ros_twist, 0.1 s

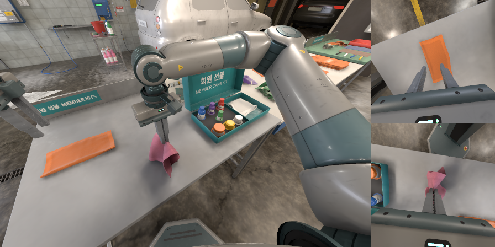R 424 36 989, 0 0 -100, -44 90 0, 3. L 478 448 1041, 0 0 -100, 96 26 0, 46. Base. Head -7 45. Camera 136 -7 1350, 70 -9 -71, -12 -99 0

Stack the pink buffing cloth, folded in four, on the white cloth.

right_twist: {linear: {x: 0.063, y: 0.029, z: -0.059}, angular: {x: 0.00, y: 0.00, z: 0.00}}
right_gripper: {position: 0.004}
left_twist: {linear: {x: 0.000, y: 0.000, z: 0.000}, angular: {x: 0.00, y: 0.00, z: 0.00}}
left_gripper: {position: 0.046}
cmd_vel: {linear: {x: 0.000, y: 0.000}, angular: {z: 0.00}}
head: {pan: 0.00, tilt: 0.00}
